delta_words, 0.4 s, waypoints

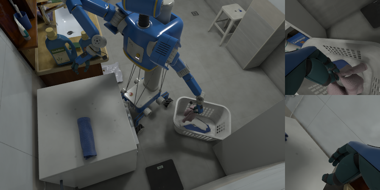R -344 880 691, -26 95 -17, -80 -31 -52, 35, tips 15 22 125, 21 71 125, 4 72 126. L 566 1505 735, -23 94 26, -60 -34 72, 0, tips 12 -37 124, 22 -50 125, 5 -51 124. Base. Camera 1909, 4 86 51, 100 -4 0

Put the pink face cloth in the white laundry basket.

R right 0 tipaway 0t500500500i500500500m500500499 L down 32 away 6 tipaway 0t504498497i499492500m500492500 B500500500
